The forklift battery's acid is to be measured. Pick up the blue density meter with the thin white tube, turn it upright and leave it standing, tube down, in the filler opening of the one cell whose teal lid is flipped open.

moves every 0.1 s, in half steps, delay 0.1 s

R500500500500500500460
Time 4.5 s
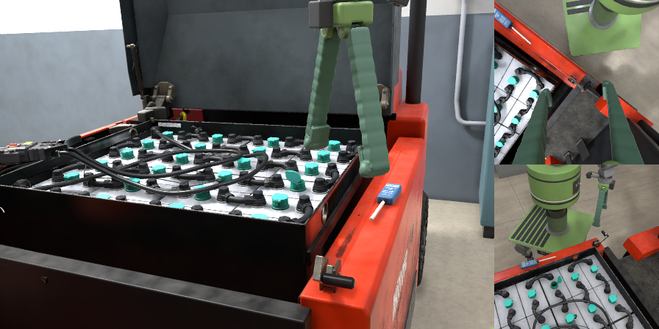C517 R534557427500600500536500407140e577388417

R508504517499498501460
R522508543499496501460
R536512569497494503500
R542516584497492503460
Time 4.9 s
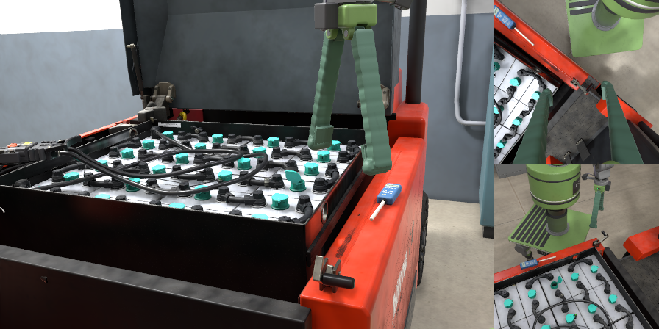C517 R537558433499600499538499408131e578388420

R545518593499490504460
R548520596497488506460
R549520597497488506460
R548520598499488504460
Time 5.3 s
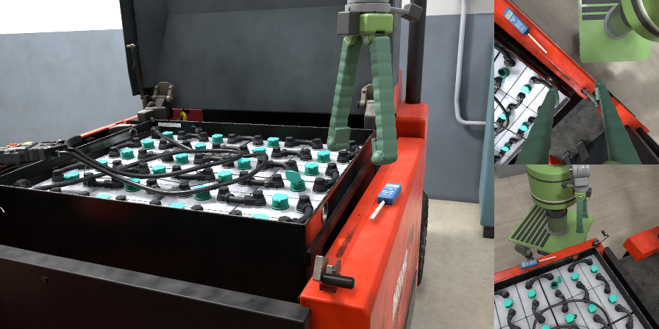C517 R548562454495600494545497411100e582390436

R548522596499488504460
R548524596499488504465
R548524596499488504500
R548524596499486504500
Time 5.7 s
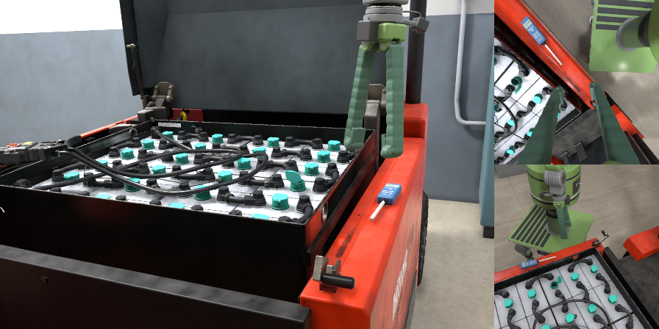C517 R558567475491599490553496415069e589395453

R548526596497484506500
R546528594497484506500
R546528594496484507500
R545530593496484507500
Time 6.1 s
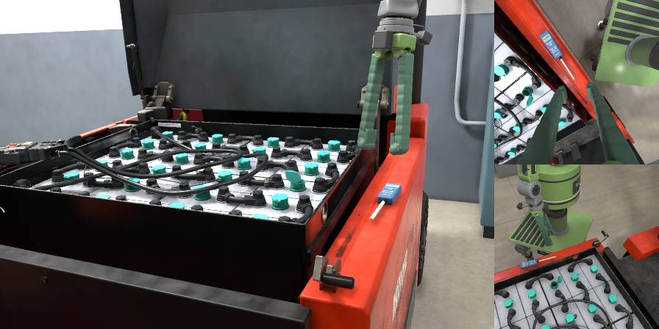C517 R569573496487598485563496422056e597403470

R545534593494482508500
R544538591494480508500
R542542587493476510500
R541548580493472513500
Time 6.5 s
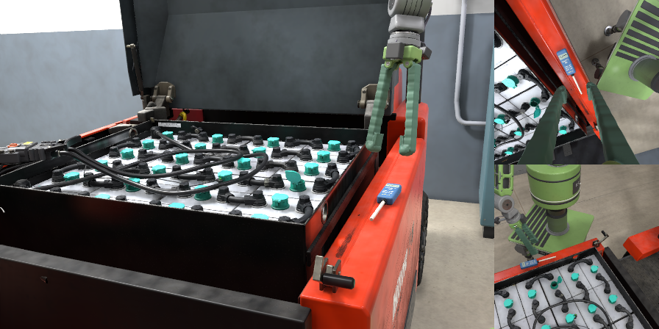C517 R579580516484596476574496433056e607417486

R531548564491474514500
R519542540493476513500
R508536520496482507500
R501530507500492503500
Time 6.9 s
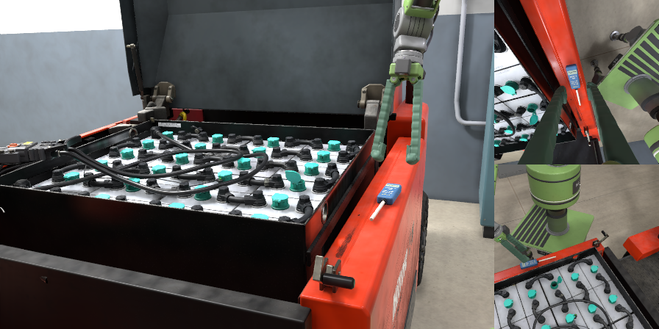C517 R585590528480591465586499449056e614437499

R499520501501498501500
R500508500
hold
hold
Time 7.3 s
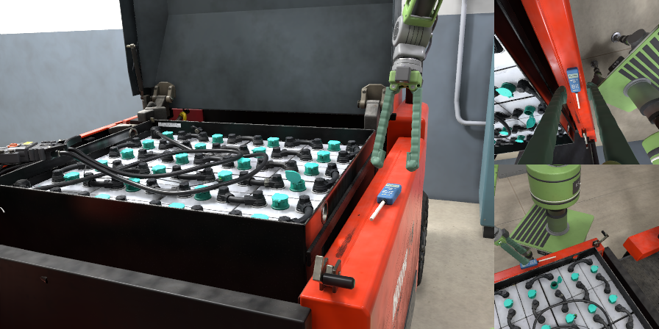C517 R585594529480591464587500451056e614442501

R496522501494500503500
R494542503489500505500
R493548501487500507500
R490540496490500507500
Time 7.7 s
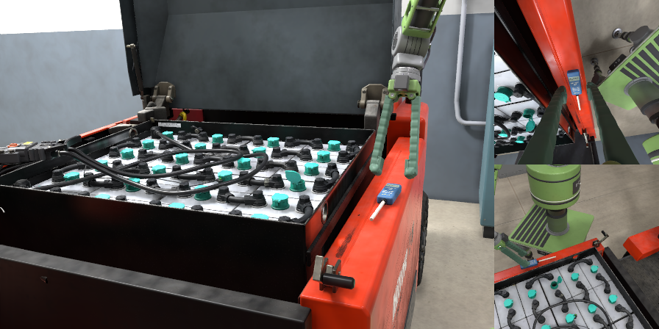C517 R584600529478588459587499451056e615449503

R492536489
R492532489500502503470
R493526487
R495522489
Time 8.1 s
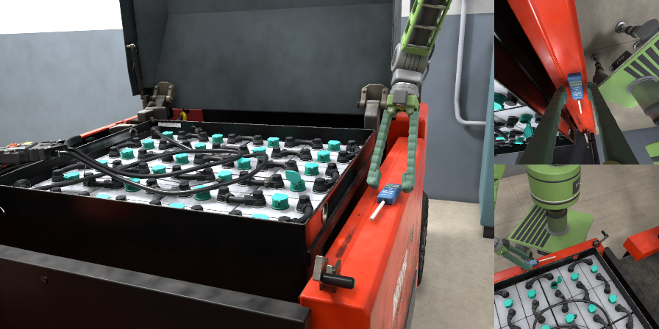C517 R582607527475586456587500451056e615460505

R494512494501500499500
hold
hold
hold
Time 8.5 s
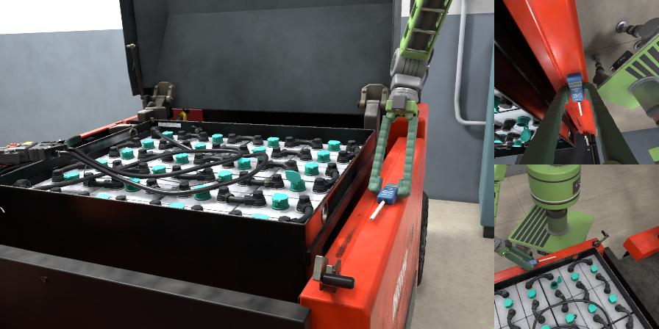C517 R582609526476587456587500451038e614461505

hold
hold
hold
R500478500503500500500
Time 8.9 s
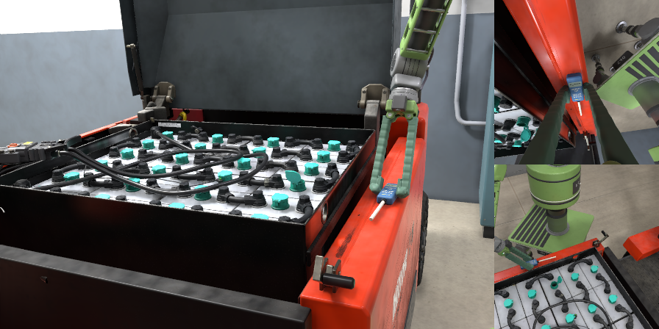C517 R582609526476587456587500451037e614461505

R497452500507500496500
R493430501514502489500
R486420503522502482500
R479410504527502479500
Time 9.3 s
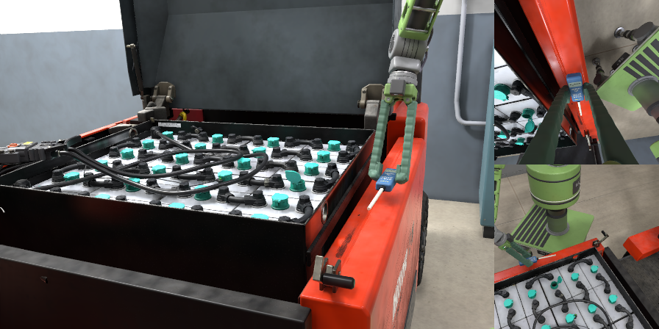C517 R581598526480591465586500450037e612448502

R472408502529502478500
R465408504529502478500
R459410503529502478500
R453414503529504478500
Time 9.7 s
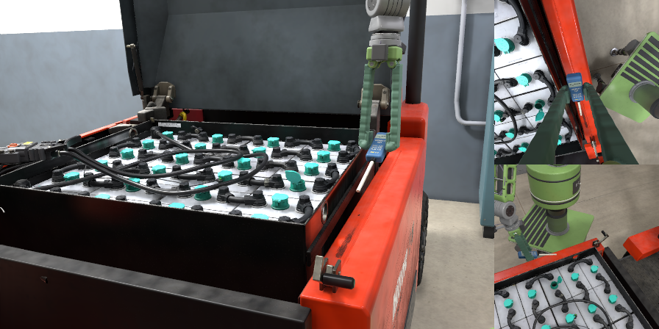C517 R574578527495599488585498448037e602421487

R449416505530504479500
R448422506530504479500
R445426506530504477500
R442432506532504478500
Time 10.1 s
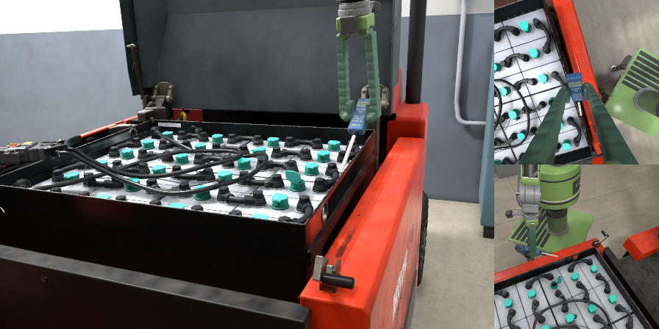C517 R563560528511599511583497445037e591406469

R441438505532504478500
R443444505530504479500
R442452506530504479500
R445460506532504478500
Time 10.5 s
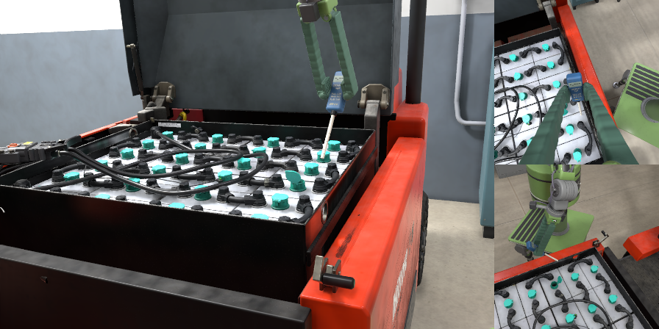C517 R550547529528590533581496442037e579404457

R446466505533504479500
R448474503533502479500
R453484503533502479500
R459494503533502479500
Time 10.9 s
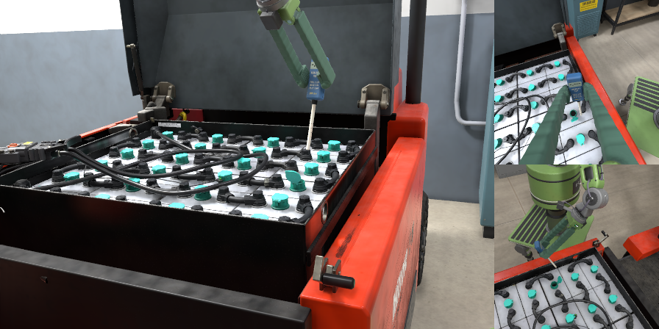C517 R538540530543574552579497439037e565412450

R463504502531502481500
R469518502524502485500
R473530501516502490500
R483532503509500495500
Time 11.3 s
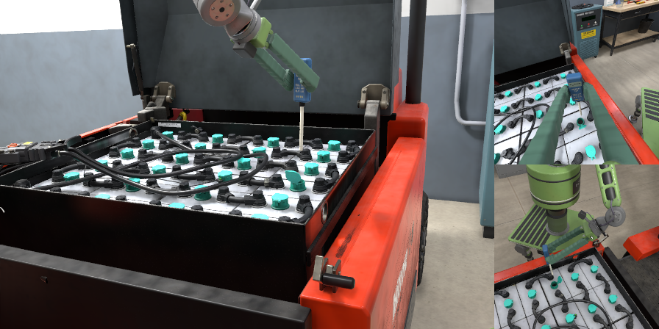C517 R530542531553556564577500436037e551429446

R493528501
R497518500
R500508500
hold
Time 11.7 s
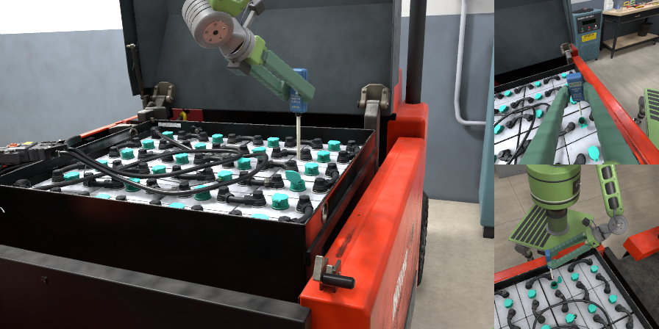C517 R528547531554553566577500437037e547437446

hold
R497522497
R494544497
R494556497
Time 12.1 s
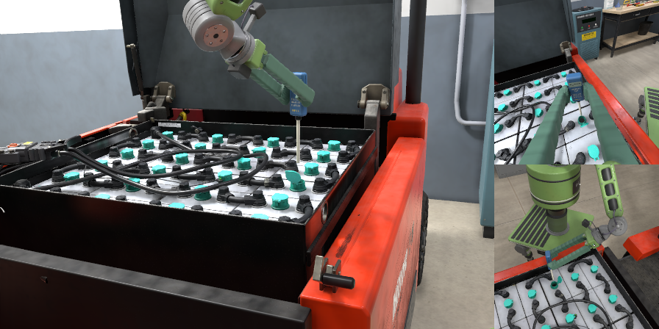C517 R528551530554554565577500436037e547439446

R497560497
R500560497
R500558500
R501556501
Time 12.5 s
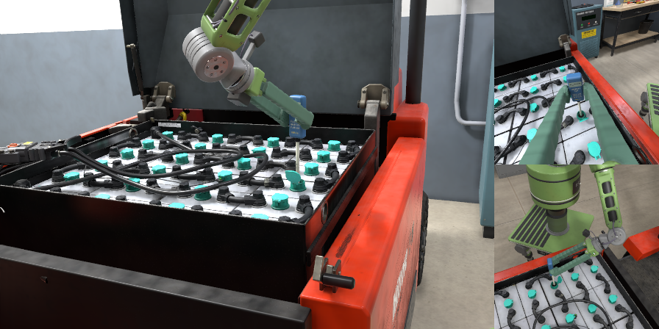C517 R527564530554553565577500436037e544449447

R503554503
R503550503
R501544504
R503536503
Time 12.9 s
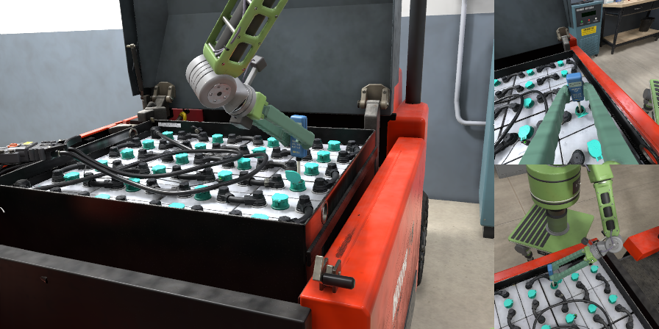C517 R528576531554553565577500436037e542460448

R503526503
R503520503
R501514504
hold
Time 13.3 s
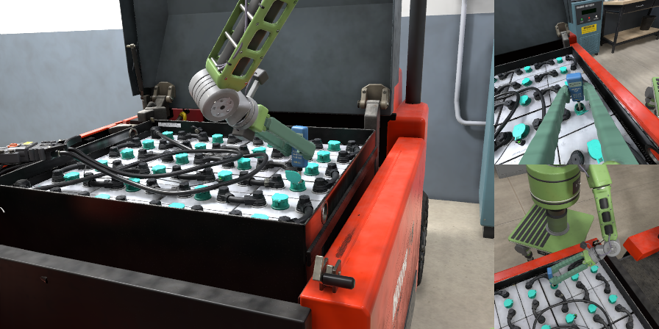C517 R528581531554553565577500437037e542465449

R501504501
hold
hold
R501504501500500500513
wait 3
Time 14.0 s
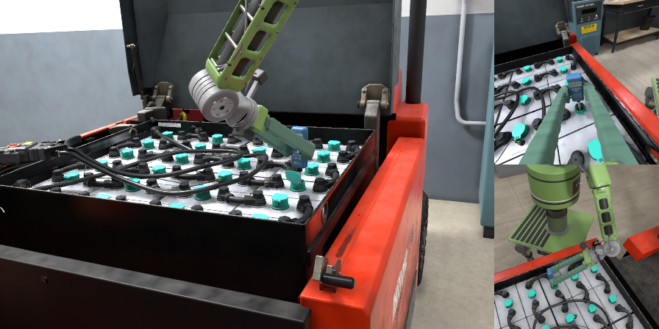C517 R528581532554554565577500437037e542466449

hold
hold
hold
hold
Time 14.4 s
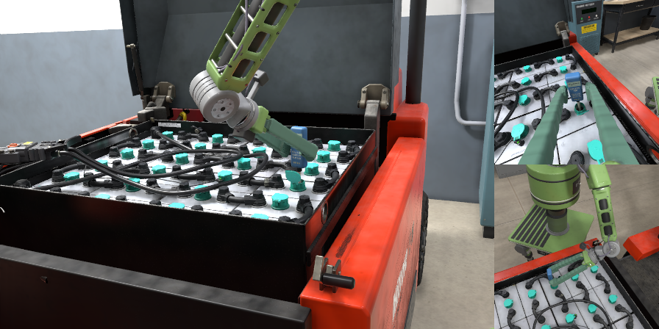C517 R528582532554554565577500437050e542466449

R496494493500500500540
R486482483
R477468470
R467454457
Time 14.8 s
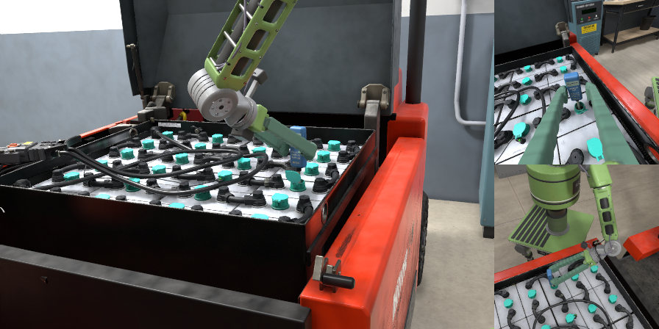C517 R527580530554554565577500437050e542465448

R458444451
R457442447
R460446450
R467456460
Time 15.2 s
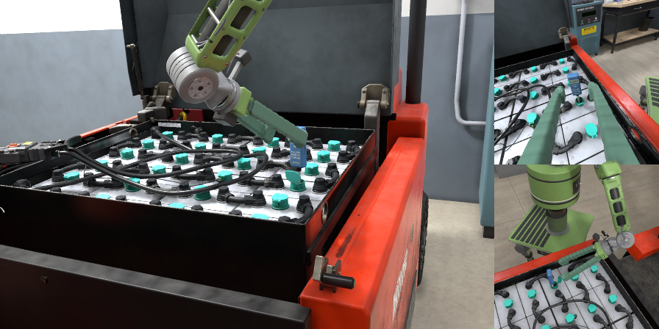C517 R519569520553554566578500437070e539457440

R479472476
R493490490
hold
R500500500500500500500
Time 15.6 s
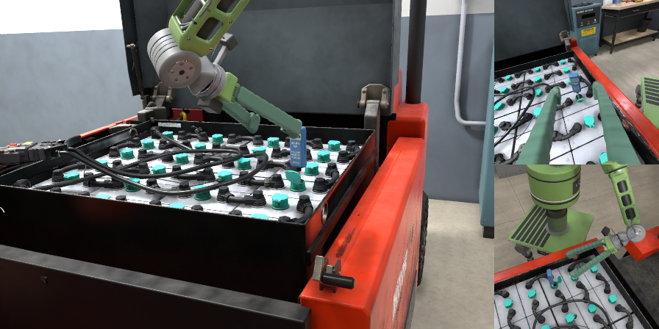C517 R514562514553554565577500437090e538454436

hold
hold
hold
hold
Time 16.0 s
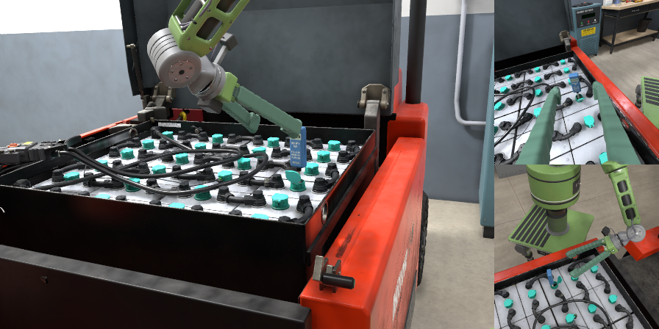C517 R514562514553554565577500437090e538454436

hold
hold
hold
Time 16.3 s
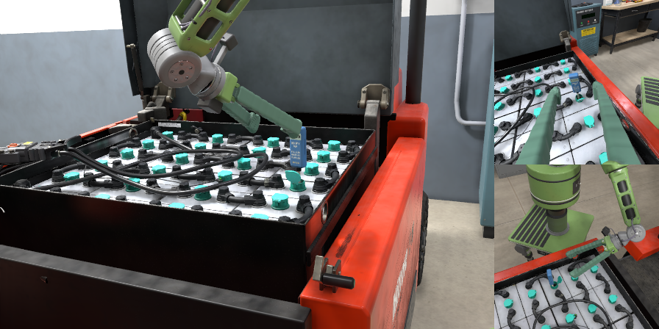C517 R514562514553554565577500437090e538454436

hold
hold
hold
hold
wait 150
done
